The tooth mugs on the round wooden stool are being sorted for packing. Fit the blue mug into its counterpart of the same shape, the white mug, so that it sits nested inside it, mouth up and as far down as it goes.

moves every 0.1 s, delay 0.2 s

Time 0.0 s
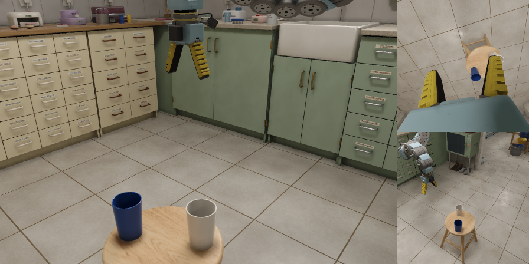C523 R492545454500600500574500432092e534488491

hold
R497501495500501501500
R492503488499502501500
R485507478498504502500
R478510468498506503500
R474512461497507504500
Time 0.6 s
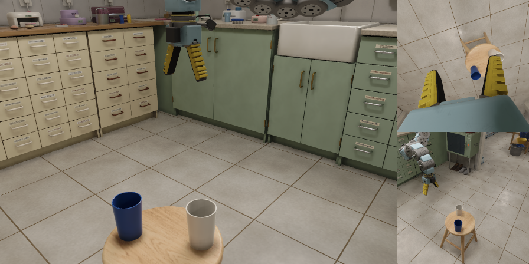C523 R489546450499600499572500431092e533489488

R472512458497507505500
R471513459497508505500
R471513458497508505500
R470512458497508506500
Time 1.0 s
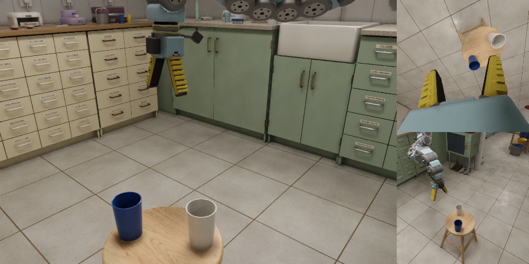C523 R477552433495600495564500424092e527493472

R470513458497508507500
R472512460498508507500
R474511463498507506500
R478509469498506505500
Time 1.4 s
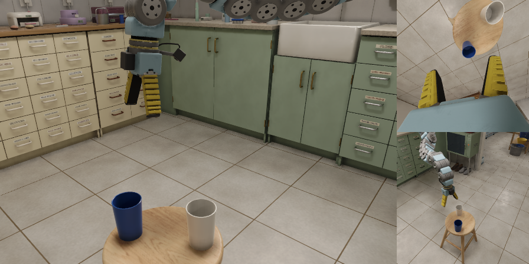C523 R464558415488599491555499416092e523495449

R485506479499505504500
R492504489
R496501496500501503500
R499501500
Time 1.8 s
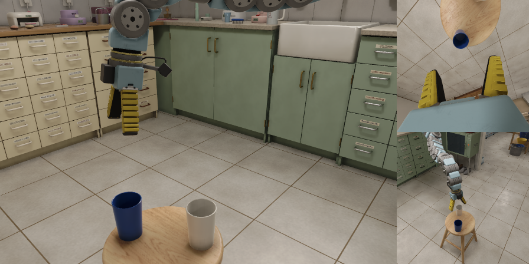C523 R456562403484598490548499412092e520492430

hold
hold
hold
hold
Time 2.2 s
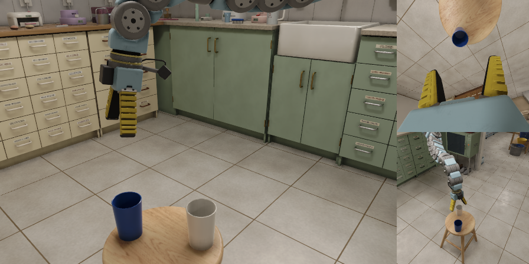C523 R455562402482598490548500412092e521492429

R500501500
R500506500e499508502
R500512500e499514502
R500518501e500517501
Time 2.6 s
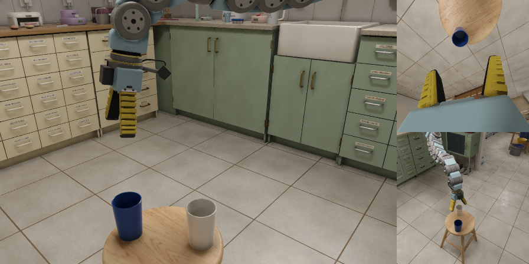C523 R455563402482598490548500412092e521493429

R499520500e500518499
R499522500e500520499
R500521500e500521500
R501520500e501521501
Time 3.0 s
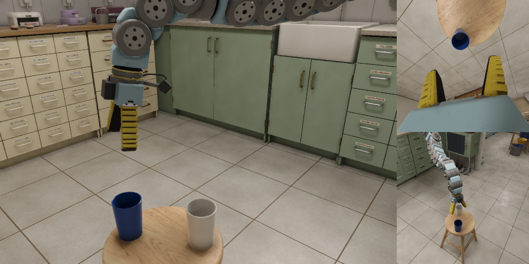C523 R455571403482598490548500412092e521499429

R500519500e500520501
R500518500e500518500
R500518500e500518500
R500519500e500518500
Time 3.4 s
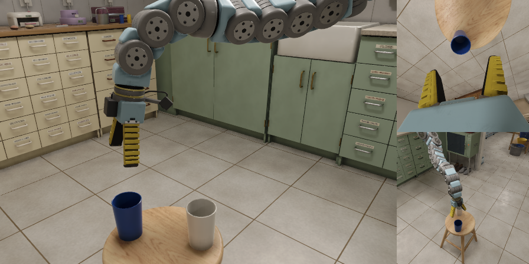C523 R455581403482598490548500412092e521510429

R500518500e500518500
R500516500e500517500
R500517500e500518500
R500519500e500520500
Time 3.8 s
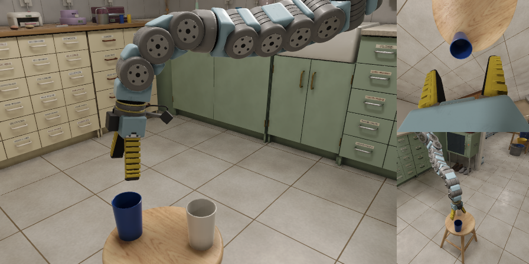C523 R455589403482598490548500412092e521518429

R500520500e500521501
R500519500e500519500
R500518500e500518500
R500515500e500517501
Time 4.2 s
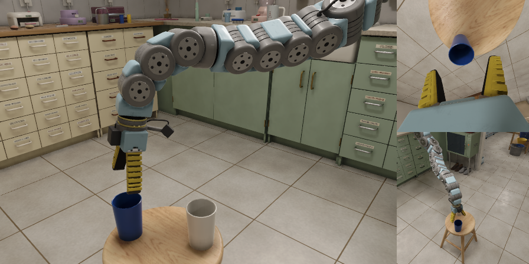C523 R455597403482598490548500412092e521525429

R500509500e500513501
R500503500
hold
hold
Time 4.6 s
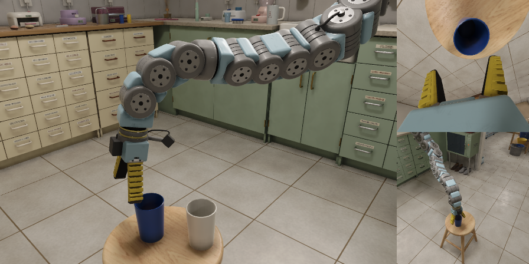C523 R456602403482598490548500412092e521533429

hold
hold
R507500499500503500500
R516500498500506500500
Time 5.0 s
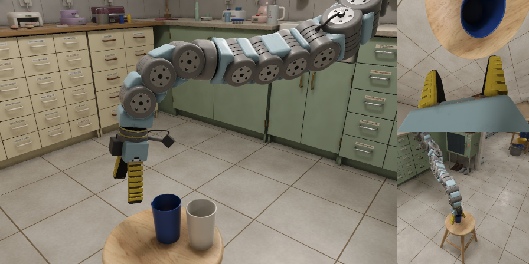C523 R455602403482598490548500412092e521532429

R526502498500509500500e518509512
R530502498500511500500
R533499496500512500500
R536500497500514499500
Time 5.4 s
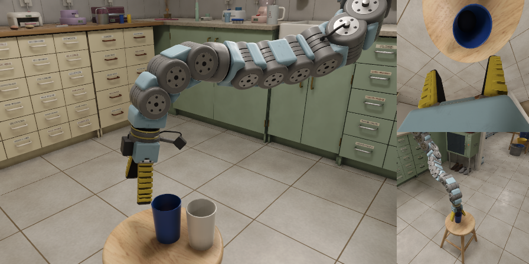C523 R465601401480598493536500407092e528536435

R532502497500512499500
R523502497500508499500
R513501498499505498500
Re499507502
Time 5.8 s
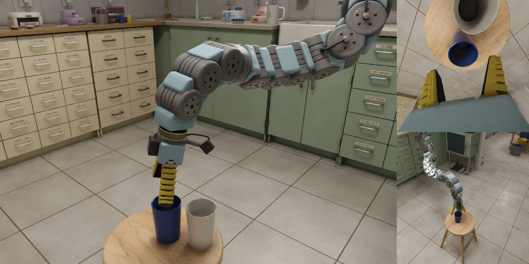C523 R479601400478597496520501402092e533539443

hold
hold
hold
hold
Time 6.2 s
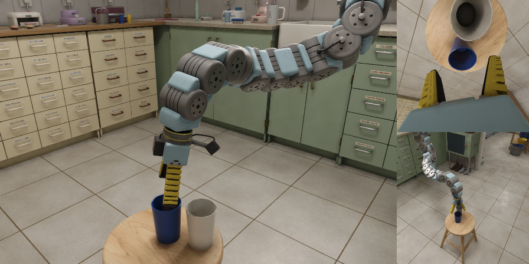C523 R480601400480598496518500402092e533540443

R499507500
R498514499
R498518498
R498520499
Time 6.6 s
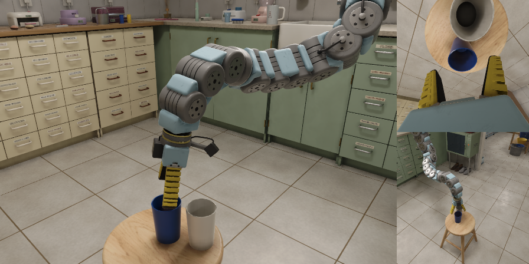C523 R479603400480598496518500402092e533541443

R498520500
R499518500
R500516500
R501513501
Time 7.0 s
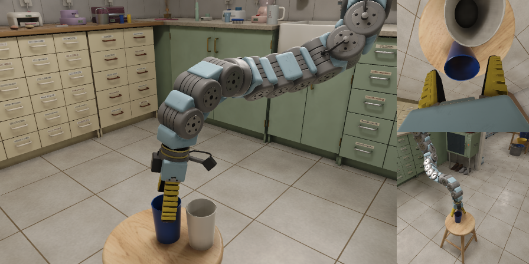C523 R478612399480598496518500402092e534545440

R501507501
hold
hold
R499500500500500500460
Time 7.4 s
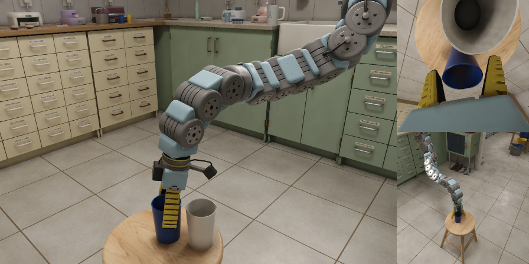C523 R479616399480598496518500402092e535548439

R500500500500500500460
R500500500500500501460
R500500500500500500460
R500500500500500500490
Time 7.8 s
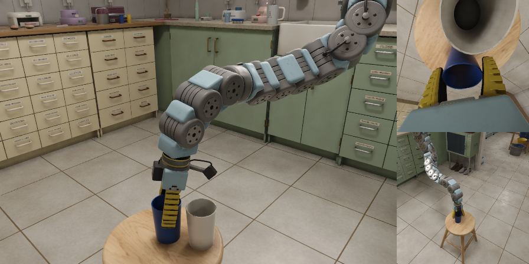C523 R478616399480598496518500402070e535548439

R500500500500500500490
R500500501500500500490
hold
hold
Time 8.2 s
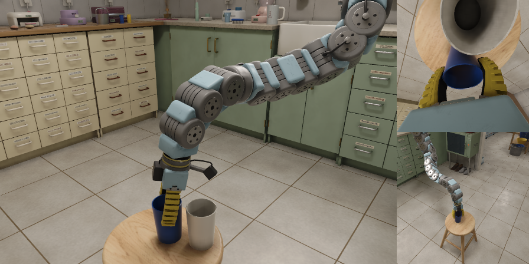C523 R479616399480598496518500402065e535548439

hold
hold
hold
R500490499
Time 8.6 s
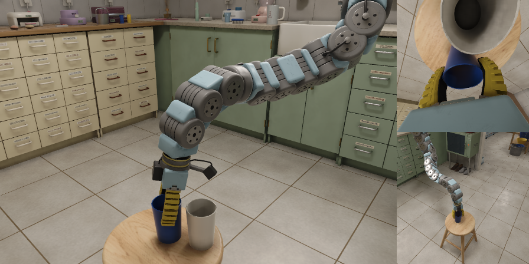C523 R478616399480598496518500402065e535548439

R500479499
R500467501
R500456500
R500450500
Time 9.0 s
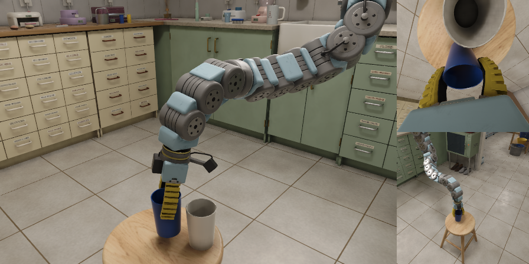C523 R478610399479598496518500402065e535546440

R503450499
R517466496500500501500
R531483491499500505500
R541495491499500506500e515495516
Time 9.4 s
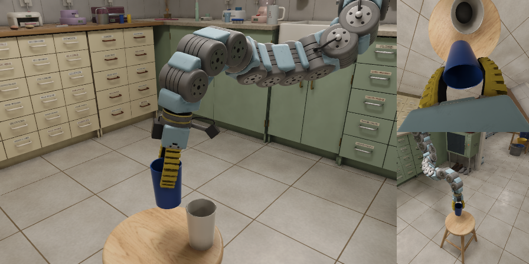C523 R480589399477597496518500402065e531536444

R542500491499500506500
R533504492499500504500
R521510495499500501500e511516501
R509509497e507516498
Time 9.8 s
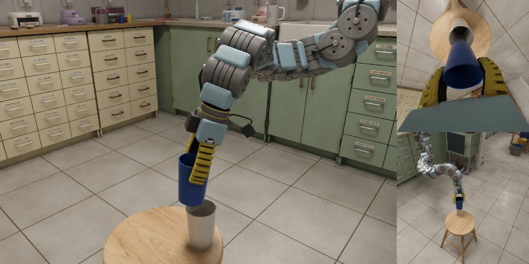C523 R497586395467594495518501402065e537534451

hold
hold
hold
hold
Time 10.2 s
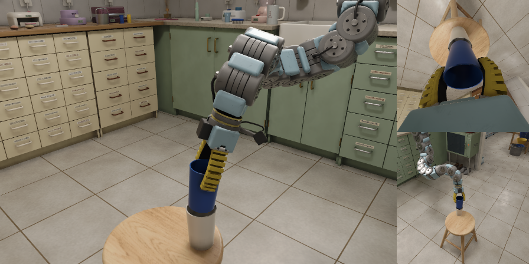C523 R501589394467594494518500402065e540539451

hold
R500501500500500501500
R500503501499500502500
R500505501499500502500
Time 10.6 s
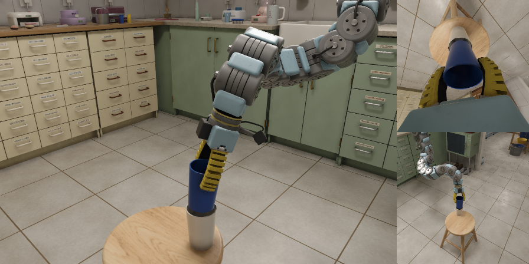C523 R501589394466594494518500402065e540539451

R500505502499500502500
R501504501
R503503502
R503503501
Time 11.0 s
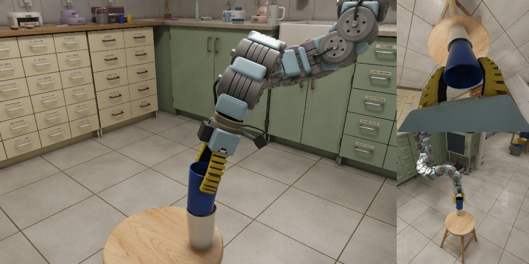C523 R501591394464593493518499402065e542540452

R501503500501500498500
R499503499501500496500
R498503499501500495500
R498505500501500495500
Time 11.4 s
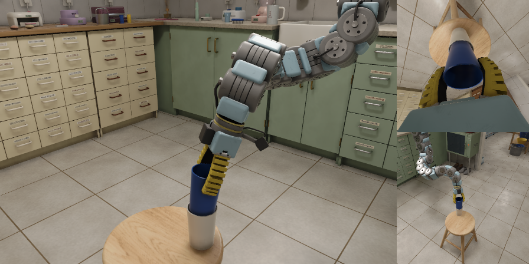C523 R501593395466594493518499402065e542541453

R498505500501500495500
R498503499501499496500
R497503499501500496500
R497504500500500497500
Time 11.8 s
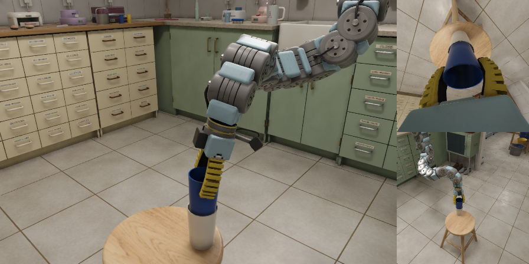C523 R500595394473596494518499402065e540541450

R498504499500500499500
R500504500
R501504499
R500503500
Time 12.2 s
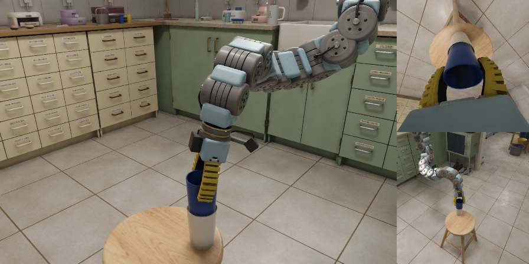C523 R499597394477597495518499402065e539542448

hold
hold
R501500500
hold
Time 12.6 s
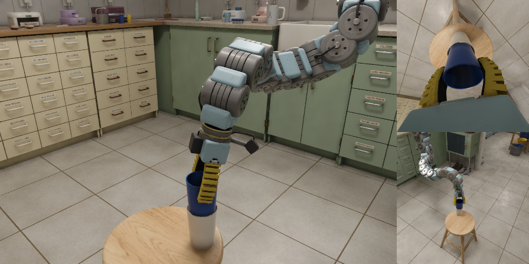C523 R499597394477597495518499402065e539542448

R500500500
hold
R500501500500500500523
R500502500
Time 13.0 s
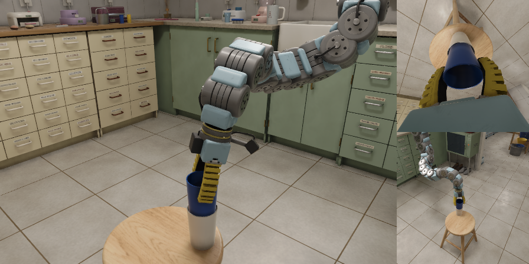C523 R499597394477597495518499402065e539542448

hold
R500501500
hold
hold
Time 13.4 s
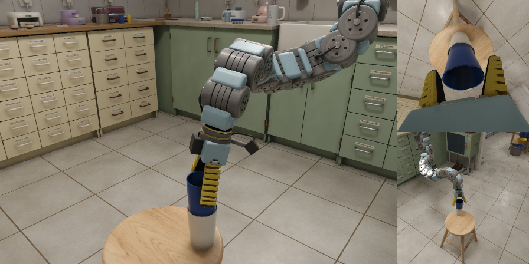C523 R500598394477597495518499402092e539542448

hold
hold
hold
hold
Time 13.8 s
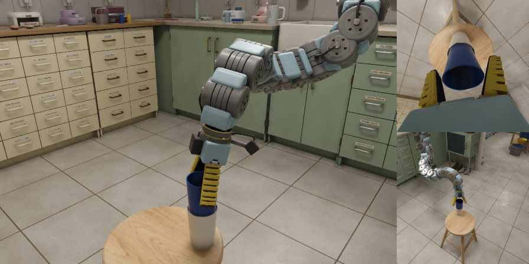C523 R499598394476597495518499402092e539542448

R500497500
R500490500
R500482500
R500474500
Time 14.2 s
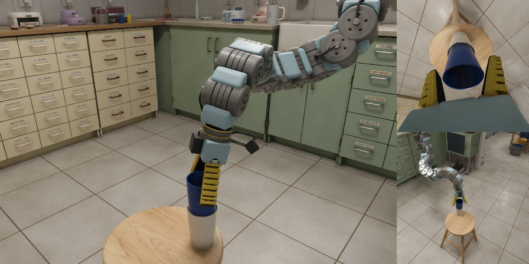C523 R500596394476597495518499402092e539541448

R503469500e493482501
R509469502e493479503
R512473502e495481504
R510482502e496485503
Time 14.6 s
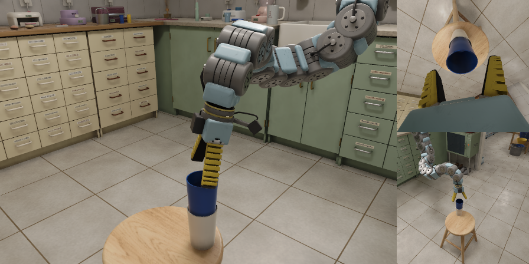C523 R501584394476597495518499402092e537536449

R507490501e498489502
hold
hold
R500500500
